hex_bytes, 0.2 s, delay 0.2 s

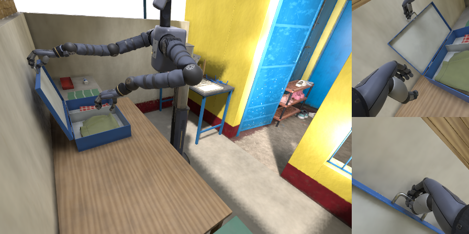R -798 325 998, -51 79 -33, -66 -61 -43, 0, tips 16 42 123, 22 53 124, 4 55 124, -12 56 121, -27 57 109. L -356 474 839, -30 95 0, 95 30 2, 40, tips 15 -20 124, 21 -74 126, 4 -74 126, -13 -75 122, -28 -77 110. Base. Camera 806, 4 52 85, 100 -7 0

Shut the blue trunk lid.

7FD7D27B680B7FC7FCFFF80080080080080080080080080080080080080080080080080080080080080095C800800800800800800800800800800800800800800800800800800
